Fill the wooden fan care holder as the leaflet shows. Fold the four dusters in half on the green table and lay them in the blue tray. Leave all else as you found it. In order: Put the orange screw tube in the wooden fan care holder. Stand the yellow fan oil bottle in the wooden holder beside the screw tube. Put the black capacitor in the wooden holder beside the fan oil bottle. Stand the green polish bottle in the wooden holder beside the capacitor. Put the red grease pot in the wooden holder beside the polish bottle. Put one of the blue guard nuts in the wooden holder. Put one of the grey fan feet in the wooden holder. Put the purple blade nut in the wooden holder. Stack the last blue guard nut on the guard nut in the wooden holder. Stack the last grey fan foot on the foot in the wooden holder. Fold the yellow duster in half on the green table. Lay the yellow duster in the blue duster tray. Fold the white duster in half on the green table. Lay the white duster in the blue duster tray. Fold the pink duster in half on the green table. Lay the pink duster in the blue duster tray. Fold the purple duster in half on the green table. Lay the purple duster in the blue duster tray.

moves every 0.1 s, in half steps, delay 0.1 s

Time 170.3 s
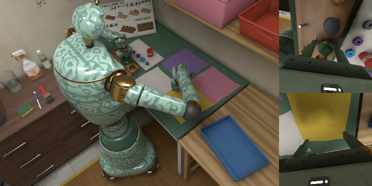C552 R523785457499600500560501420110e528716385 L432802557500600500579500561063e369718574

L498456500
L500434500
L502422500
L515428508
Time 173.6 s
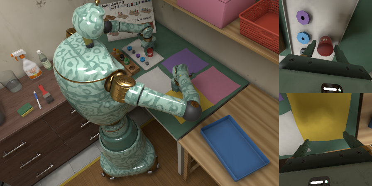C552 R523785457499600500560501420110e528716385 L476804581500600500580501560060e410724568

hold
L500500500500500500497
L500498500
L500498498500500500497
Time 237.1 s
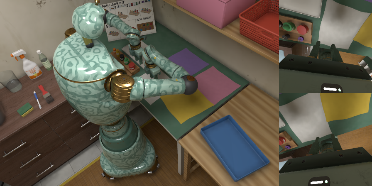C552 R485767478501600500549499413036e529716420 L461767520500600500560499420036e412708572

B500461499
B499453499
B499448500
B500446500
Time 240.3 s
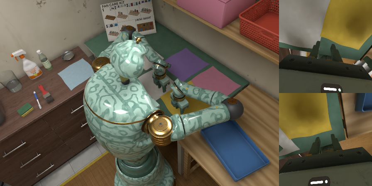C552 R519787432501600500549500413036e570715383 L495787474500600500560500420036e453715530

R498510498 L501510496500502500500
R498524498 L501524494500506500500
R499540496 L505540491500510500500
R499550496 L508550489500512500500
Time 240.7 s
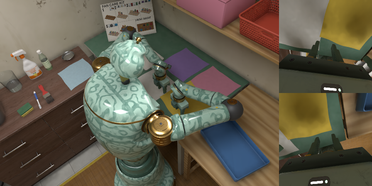C552 R519790432501600500549500413040e570717383 L496790474500600500559500419040e454717530

R499558496 L506556487500514500500
R496558497500500502500 L506558487500514500500
R496554497 L503556490500510500500
R498550498 L501552496
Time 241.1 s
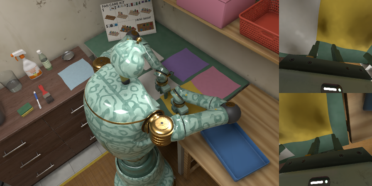C552 R519802431500600500549500413040e569724384 L497802471500600500550500414040e459723527

R500540498 L500540498
R500530500 L498530500
R500520500 L498520500
R500512500 L500512500
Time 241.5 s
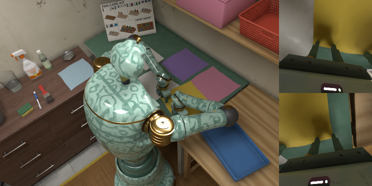C552 R519812431500600500549500413040e567730384 L497812471500600500549500413040e460729525

R500508500 L500510500
R500508500 L500512500
hold
hold
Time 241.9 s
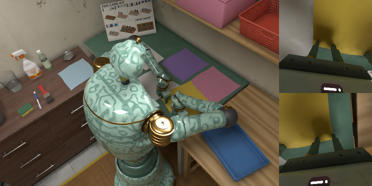C552 R519812431500600500549500413040e567730384 L497812471500600501549501413040e460729525

R498508500500500500490 L500510498498500500490
R498506502500500500490 L500506498498500500490
R498506502498500500490 L500506498498498500493
R498506502498502500490 L501506496498498500490
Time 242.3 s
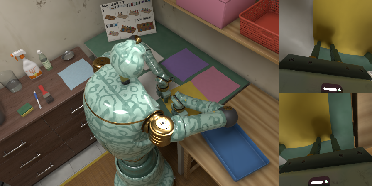C552 R518812431500600501549501413031e567731384 L498812470499600501549501413031e460729525

L503506496498500500492
R500506500500500500490 L503506496498500500490
R500506502500500500490 L503506496
R498506502498500500493 L501506496500500500493
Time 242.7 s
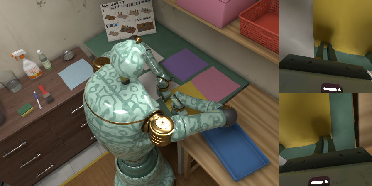C552 R518812432500600500549500413013e567731385 L498812470499600500549500413013e460730525

L503506494500500500494
L501506494500500500495
R498506500500500500495
L503506494
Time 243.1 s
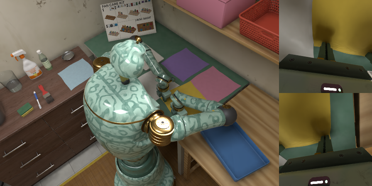C552 R518812433500600500549500413004e567731385 L498812470499600501549501413002e461730524

L503506496498500500500
hold
hold
L501496496
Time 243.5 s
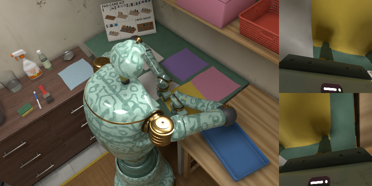C552 R518812433500600500549500413000e567731386 L498812469499600501549501413000e461730524

L500490498496500497540
L497488506
R498506500 L492490511
L493496509
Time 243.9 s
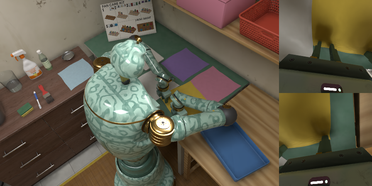C552 R518812433500600500549500413000e567731386 L498810469500600499549499413040e460729525

L497502504
L500508500
L500512500
L500512500
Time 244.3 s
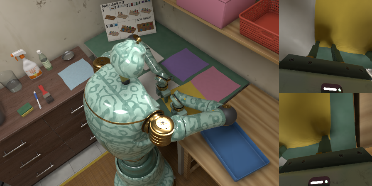C552 R518812433500600500549500413000e567731386 L497811471500600499549499413040e459729526

L500510500
hold
hold
L500508498498500500493
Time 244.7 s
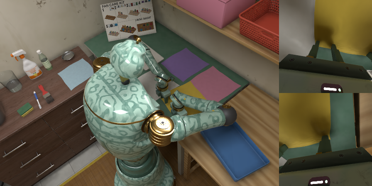C552 R518812433500600500549500413000e567731386 L497812471500600500549500413040e459729525

L500508498498500500487
L503508496
L503508494498500500490
L503508492498500500490
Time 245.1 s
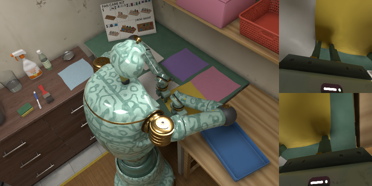C552 R518812433500600500549500413000e567731386 L497812471500600500549500413028e460729525

L503508492498502500492
hold
L503506494498500500495
L503508492
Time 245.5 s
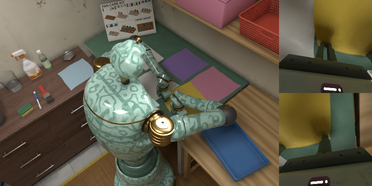C552 R518812433500600500549500413000e567731386 L498812470500600500549500413012e461729525

hold
L501506494
L501506492
L501508494498500500495
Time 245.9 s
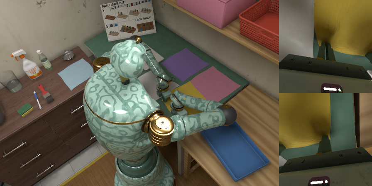C552 R518812433500600500549500413000e567731386 L498812469500600500549500413006e461730524

hold
hold
hold
R500492500 L500492498
R502476500 L502478500500502500500
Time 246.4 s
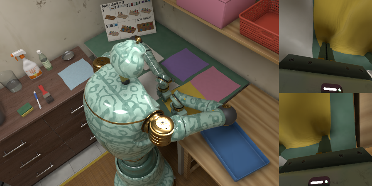C552 R518812433500600500549500413000e567731386 L498812469500600500549500413002e461730524

R506464503 L508464503
R509458505 L509458505
R515456508 L515456508
R522454513 L522456513
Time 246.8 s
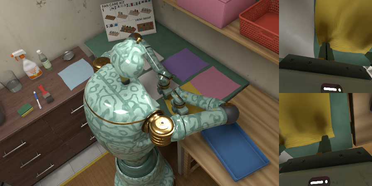C552 R519804434500600500549500413000e568726385 L500804470500600500549500413002e462725525

R530456519 L530456519
R535460520 L535460520
R541464522 L541464522
R545470525 L547470525
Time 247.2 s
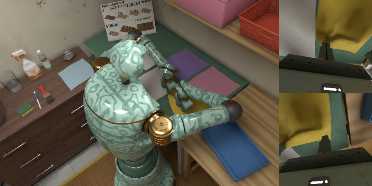C552 R526795438500600500549500413000e570719383 L507795474500600500549500413002e462719525

R548476528 L550476528
R552482530 L550482530
R554488530 L552488530
R552494530e500502500 L554494530
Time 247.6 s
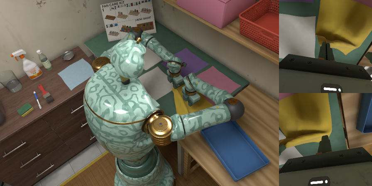C552 R537790444500600500549500413000e570714382 L518790480499600500549500413002e465715524

R547500525 L546500527
R537504520 L535502520
R521502511 L521502511
hold
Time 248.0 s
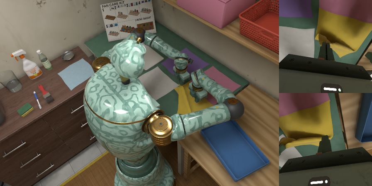C552 R547790449500600500549500413000e570714383 L527790485500600500549500413002e469714521

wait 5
L498500500
hold
hold
hold
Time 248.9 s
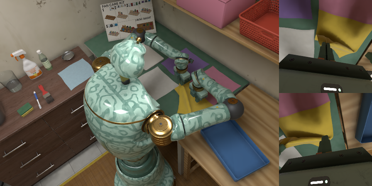C552 R547790449500600500549500413000e570714383 L527791485500600500549500413002e469714521

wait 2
R485492490500500500540 L483492489e493502505
R471486479500500500540 L466486481e484498512
R456488469500500500530 L455488475e482496513
R449498466 L448498470e482500511
